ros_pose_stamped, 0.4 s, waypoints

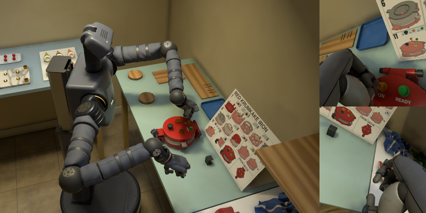R 451 -398 182, 0 1 -100, 98 18 0, 12, tips 18 28 107, 17 66 108, 7 43 74, -10 40 66, -21 39 59. L 523 21 117, 0 0 -100, -62 -79 0, 0, tips 22 -45 81, 17 -49 125, 6 -43 75, -10 -40 67, -22 -38 60. Base. Camera 373 -1249 1295, 0 75 -66, 100 4 4
right_pose: {position: {x: 0.4509, y: -0.3978, z: 0.1819}, orientation: {x: -0.641, y: -0.767, z: -0.002, w: 0.003}}
right_gripper: {position: 0.0122}
right_thumb: {thumb_x: 0.0176, thumb_y: 0.0276, thumb_z: 0.1066}
right_index: {index_x: 0.0175, index_y: 0.0663, index_z: 0.1080}
right_middle: {middle_x: 0.0066, middle_y: 0.0434, middle_z: 0.0740}
right_ring: {ring_x: -0.0103, ring_y: 0.0402, ring_z: 0.0658}
right_little: {little_x: -0.0215, little_y: 0.0386, little_z: 0.0593}
left_pose: {position: {x: 0.5230, y: 0.0206, z: 0.1166}, orientation: {x: 0.945, y: -0.328, z: 0.003, w: 0.001}}
left_gripper: {position: 0.0000}
left_thumb: {thumb_x: 0.0222, thumb_y: -0.0447, thumb_z: 0.0810}
left_index: {index_x: 0.0169, index_y: -0.0492, index_z: 0.1250}
left_middle: {middle_x: 0.0058, middle_y: -0.0435, middle_z: 0.0745}
left_ring: {ring_x: -0.0102, ring_y: -0.0403, ring_z: 0.0669}
left_little: {little_x: -0.0224, little_y: -0.0384, little_z: 0.0601}
base: {forward: 0.0000, left: 0.0000, turn_left: 0.000}

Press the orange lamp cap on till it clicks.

right_pose: {position: {x: 0.4506, y: -0.3978, z: 0.1820}, orientation: {x: -0.641, y: -0.767, z: -0.002, w: 0.003}}
right_gripper: {position: 0.0125}
right_thumb: {thumb_x: 0.0176, thumb_y: 0.0269, thumb_z: 0.1067}
right_index: {index_x: 0.0181, index_y: 0.0671, index_z: 0.1080}
right_middle: {middle_x: 0.0066, middle_y: 0.0432, middle_z: 0.0733}
right_ring: {ring_x: -0.0099, ring_y: 0.0399, ring_z: 0.0655}
right_little: {little_x: -0.0211, little_y: 0.0385, little_z: 0.0586}
left_pose: {position: {x: 0.5216, y: 0.0212, z: 0.1328}, orientation: {x: 0.914, y: -0.402, z: 0.044, w: -0.036}}
left_thumb: {thumb_x: 0.0223, thumb_y: -0.0446, thumb_z: 0.0810}
left_index: {index_x: 0.0167, index_y: -0.0484, index_z: 0.1248}
left_middle: {middle_x: 0.0057, middle_y: -0.0439, middle_z: 0.0752}
left_ring: {ring_x: -0.0101, ring_y: -0.0403, ring_z: 0.0665}
left_little: {little_x: -0.0222, little_y: -0.0384, little_z: 0.0597}
